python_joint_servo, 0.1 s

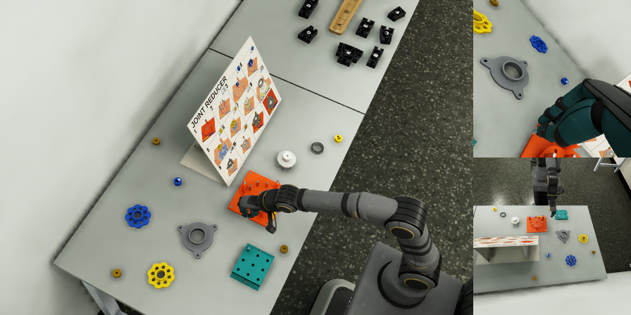R joints -7 19 -2 102 -6 23 10, 563 53 123, -1 0 -100, 100 1 -1, 1, tips 13 32 104, 18 43 106, 3 46 106. Torso joints 534. Base. Camera 342 688 1598, 20 -47 -86, -89 -46 4
arm.servo_j([-0.128, 0.328, -0.037, 1.782, -0.106, 0.398, 0.175])
arm.gripper.move(0.001)
arm.move_thumb(0.013, 0.032, 0.104)
arm.move_index(0.018, 0.043, 0.106)
arm.move_middle(0.003, 0.046, 0.106)
torso.move(0.534)
base.move(0.000, 0.000, 0.000)

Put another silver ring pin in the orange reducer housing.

arm.servo_j([0.269, 0.460, 0.202, 1.622, 0.148, 0.443, -0.367])
arm.gripper.move(0.000)
arm.move_thumb(0.013, 0.033, 0.104)
arm.move_index(0.018, 0.042, 0.106)
arm.move_middle(0.003, 0.045, 0.105)
